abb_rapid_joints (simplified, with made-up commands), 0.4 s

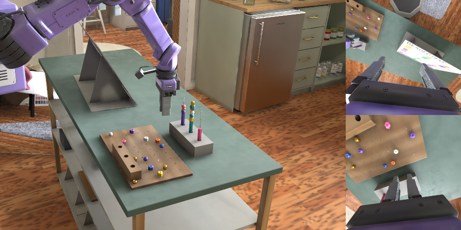R joints 128 18 11 90 -18 -48 53, 574 -282 117, 0 0 -100, 42 91 0, 22. L joints 148 -1 36 73 9 -95 63, 561 43 402, 0 0 -100, 0 100 0, 94. Torso joints 802. Base. Camera -214 -1242 721, 58 68 -45, 77 -64 4
T_ROB_R: MoveAbsJ [128.0,18.0,10.6,90.0,-17.7,-47.7,53.2], v10, fine, tool0;
T_ROB_R: g_MoveTo 22.1;
T_ROB_L: MoveAbsJ [147.5,-0.8,35.7,72.5,9.4,-94.7,63.1], v10, fine, tool0;
T_ROB_L: g_MoveTo 94.0;
Set_torso [801.8];
Set_base [0.0,0.0,0.0];

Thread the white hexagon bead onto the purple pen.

T_ROB_R: MoveAbsJ [126.6,12.3,4.9,101.6,-18.8,-29.9,62.3], v200, fine, tool0;
T_ROB_L: MoveAbsJ [147.4,-0.9,35.7,72.4,9.5,-94.8,63.1], v10, fine, tool0;
Set_base [0.1,0.3,0.0];
